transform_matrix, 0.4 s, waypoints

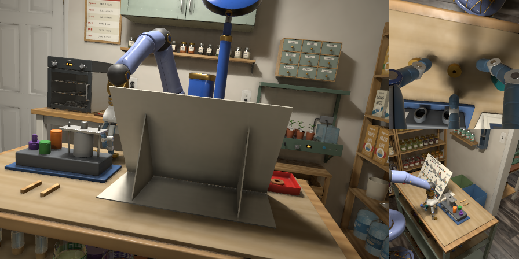R 448 -5 47, 0 0 -100, 2 100 0, 79, tips 0 -48 147, 40 23 146, -41 24 147. Base. Camera 1144 658 313, -87 -45 -18, -47 88 11
matrix: -1.000 0.016 -0.002 0.448 0.016 1.000 -0.002 -0.005 0.002 -0.002 -1.000 0.047; gripper: 0.079; thumb: 0.000 -0.048 0.147; index: 0.040 0.023 0.146; middle: -0.041 0.024 0.147
base: 0.000 0.000 0.000

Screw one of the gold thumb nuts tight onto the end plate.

matrix: -1.000 0.017 -0.001 0.447 0.017 1.000 -0.002 -0.004 0.001 -0.002 -1.000 0.036; gripper: 0.061; thumb: 0.000 -0.037 0.147; index: 0.032 0.018 0.147; middle: -0.032 0.019 0.147
